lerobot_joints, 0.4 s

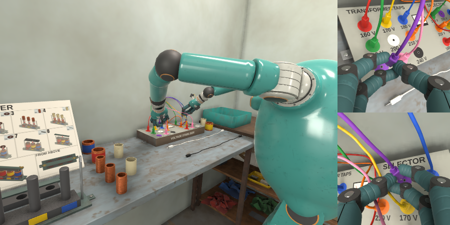R joints 91 44 -92 73 57 -36 171, 712 -119 130, 70 19 -69, -3 -96 -29, 0, tips 0 -5 142, 12 14 147, -12 -4 141. L joints 93 65 -103 89 -61 17 -87, 612 180 125, 49 -52 -70, -44 -84 31, 0, tips 0 7 144, 12 -13 147, -12 1 143. Torso joints 482. Base. Camera -166 860 411, 71 -67 -21, -68 -73 5
{"right_j1.pos": 91.2, "right_j2.pos": 43.6, "right_j3.pos": -92.4, "right_j4.pos": 72.8, "right_j5.pos": 57.4, "right_j6.pos": -35.5, "right_j7.pos": 171.0, "right_grip.pos": 0, "right_thumb_x.pos": 0.0, "right_thumb_y.pos": -4.7, "right_thumb_z.pos": 142.4, "right_index_x.pos": 11.5, "right_index_y.pos": 13.8, "right_index_z.pos": 147.5, "right_middle_x.pos": -11.5, "right_middle_y.pos": -3.9, "right_middle_z.pos": 141.2, "left_j1.pos": 92.9, "left_j2.pos": 65.0, "left_j3.pos": -103.5, "left_j4.pos": 89.0, "left_j5.pos": -61.0, "left_j6.pos": 17.1, "left_j7.pos": -86.9, "left_grip.pos": 0, "left_thumb_x.pos": 0.0, "left_thumb_y.pos": 7.1, "left_thumb_z.pos": 143.5, "left_index_x.pos": 11.5, "left_index_y.pos": -13.1, "left_index_z.pos": 147.1, "left_middle_x.pos": -11.5, "left_middle_y.pos": 1.4, "left_middle_z.pos": 142.9, "t1.pos": 481.7, "forward.pos": 0.0, "left.pos": 0.0, "turn_left.pos": 0.0}

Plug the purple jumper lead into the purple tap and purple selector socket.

{"right_j1.pos": 85.9, "right_j2.pos": 42.5, "right_j3.pos": -86.8, "right_j4.pos": 72.0, "right_j5.pos": 49.4, "right_j6.pos": -36.5, "right_j7.pos": 172.5, "right_grip.pos": 0, "right_thumb_x.pos": 0.0, "right_thumb_y.pos": 14.0, "right_thumb_z.pos": 132.2, "right_index_x.pos": 11.5, "right_index_y.pos": -9.5, "right_index_z.pos": 137.1, "right_middle_x.pos": -11.5, "right_middle_y.pos": -10.9, "right_middle_z.pos": 137.7, "left_j1.pos": 91.3, "left_j2.pos": 63.9, "left_j3.pos": -104.3, "left_j4.pos": 88.6, "left_j5.pos": -62.5, "left_j6.pos": 13.4, "left_j7.pos": -87.0, "left_grip.pos": 0, "left_thumb_x.pos": 0.0, "left_thumb_y.pos": -4.9, "left_thumb_z.pos": 137.5, "left_index_x.pos": 11.5, "left_index_y.pos": 4.7, "left_index_z.pos": 139.0, "left_middle_x.pos": -11.5, "left_middle_y.pos": 5.6, "left_middle_z.pos": 140.7, "t1.pos": 481.8, "forward.pos": 0.0, "left.pos": 0.0, "turn_left.pos": 0.0}
